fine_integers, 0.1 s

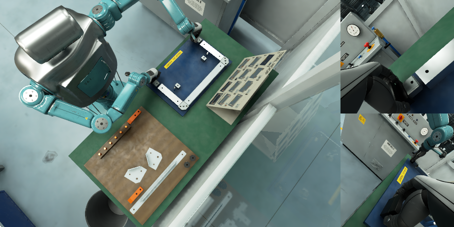R 359 207 51, 1 0 -100, 16 99 0, 40, tips 16 18 125, 21 73 125, 4 73 126. L 419 602 51, 0 0 -100, -12 -99 0, 40, tips 15 -19 124, 21 -74 126, 4 -74 125. Base. Camera 714 -141 1201, -12 19 -97, 84 55 0
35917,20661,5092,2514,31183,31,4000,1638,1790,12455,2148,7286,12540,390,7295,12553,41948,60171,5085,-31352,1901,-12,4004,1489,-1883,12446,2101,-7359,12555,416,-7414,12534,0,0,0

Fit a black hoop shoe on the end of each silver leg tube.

35895,20743,4493,2353,30997,33,2495,1878,4694,11732,2001,5447,12027,468,6186,12202,41956,60168,4385,-31354,2089,-93,2550,1774,-4788,11638,1999,-5545,12033,394,-6307,12246,-3,-10,0
